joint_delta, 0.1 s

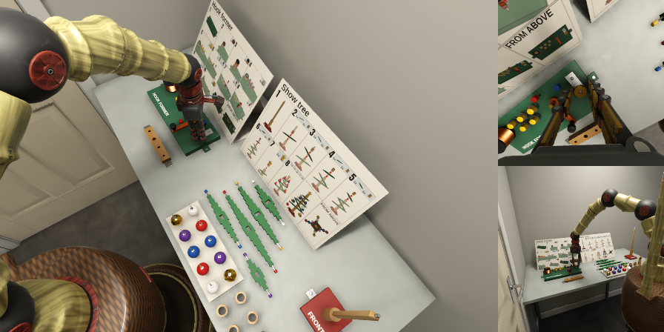R joints -22 28 32 79 0 41 -113, 611 238 61, -1 0 -100, -71 -71 1, 33. Torso joints 244. Base. Camera 350 -272 877, 32 33 -89, 73 -69 1

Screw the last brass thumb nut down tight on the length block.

R500498501501501497200500 B500500500
